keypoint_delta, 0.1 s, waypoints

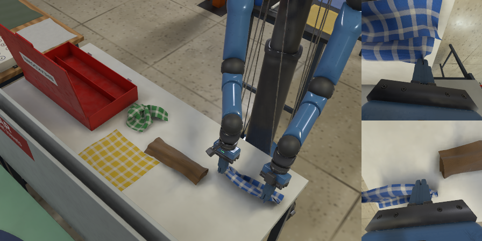R 194 1205 897, -6 99 -15, -75 5 66, 2. L 346 1202 772, -23 92 -32, 67 -9 -74, 2. Base. Camera 1305, 2 72 69, 100 -3 0

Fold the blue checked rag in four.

R519459524493498497500498491 L515457514498502507504501501 B500500500
